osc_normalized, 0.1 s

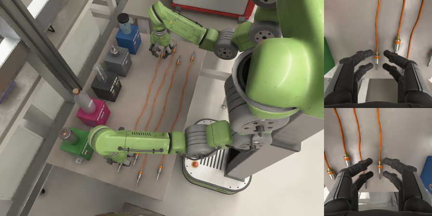R 450 -235 42, 0 0 -100, 100 0 0, 24, tips 18 -20 147, 18 20 146, -18 19 146, -18 -20 147. L 453 320 42, 0 0 -100, -100 0 0, 24, tips 18 20 147, 18 -20 147, -18 -20 147, -18 20 147. Base. Camera 181 453 962, 18 -39 -90, -95 -30 -6

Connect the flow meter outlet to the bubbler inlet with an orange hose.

[0.009, -0.004, -0.040, -0.006, 0.001, 0.012, 0.62, 0.000, 0.000, 0.000, 0.000, 0.000, 0.000, 0.000, 0.000, 0.000, 0.000, 0.000, 0.000, 0.004, -0.005, -0.040, 0.005, -0.006, -0.001, 0.63, 0.000, 0.000, 0.000, 0.000, 0.000, 0.000, 0.000, 0.000, 0.000, 0.000, 0.000, 0.000, 0.000, 0.000, 0.000]
